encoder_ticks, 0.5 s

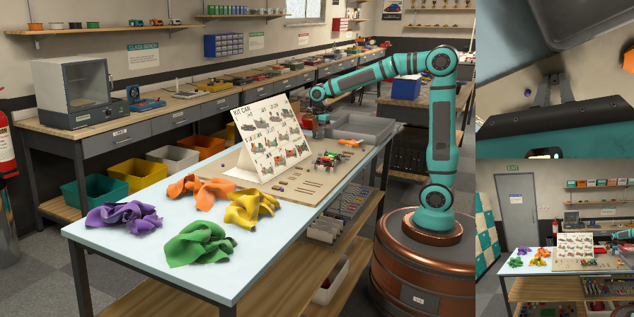R joints 37 2 112 0 66 -78, 527 -356 25, 0 0 -100, -65 76 0, 18. Base. Camera 1181 1577 618, -12 -93 -33, -99 13 0
2474,2070,3323,2049,2798,1157,18,0,0,2048

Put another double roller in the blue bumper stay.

2447,2046,3309,2050,2837,1294,0,0,0,2048
